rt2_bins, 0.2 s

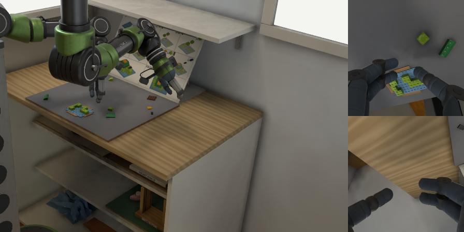R 472 -248 140, 45 -21 -87, 42 91 0, 35, tips 0 -27 129, 12 26 130, -12 26 130. L 387 41 61, -2 10 -99, -47 -88 -8, 24, tips 0 21 145, 12 -20 146, -12 -20 147. Base. Camera -642 -1063 779, 71 53 -46, 62 -78 8

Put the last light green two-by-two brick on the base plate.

0 128 128 128 128 128 128 183 128 128 128 128 128 128 128 128 128 136 115 123 132 135 103 233 128 121 126 128 134 126 128 134 126 128 128 128
